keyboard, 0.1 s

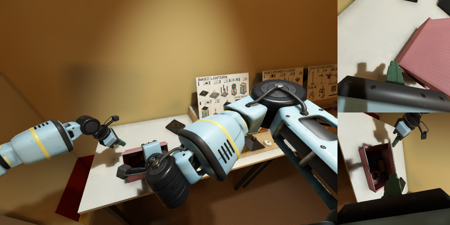R -79 377 241, -37 63 69, -22 -78 59, 0. L -248 506 380, 38 89 23, 63 -7 -77, 0. Base. Camera 1379, 0 61 79, 100 0 0

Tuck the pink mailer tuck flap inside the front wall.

R> r1 L> d20 f9 w9 e6
